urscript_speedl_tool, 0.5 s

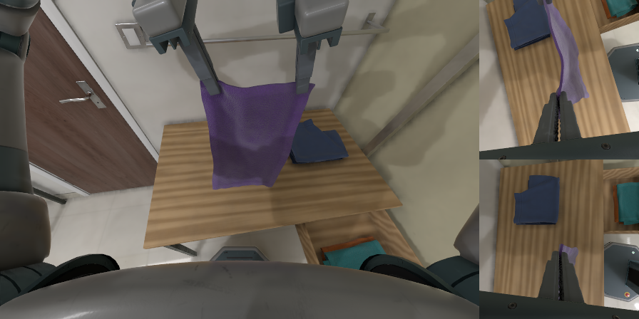R 132 187 327, 25 94 21, 3 21 -98, 3. L -55 185 322, 25 95 20, 2 20 -98, 4. Base. Head 0 54. Camera 1481, 0 82 58, 100 0 0

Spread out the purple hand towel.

speedl(in_tool([-0.038, -0.091, 0.021, 0.06, 0.02, 0.05]), a=5) # right
rq_move(254) # right
speedl(in_tool([-0.038, -0.099, 0.023, 0.07, 0.01, 0.06]), a=5) # left
rq_move(255) # left
set_base([0.000, 0.000, 0.000])
set_head([0.00, 0.00])
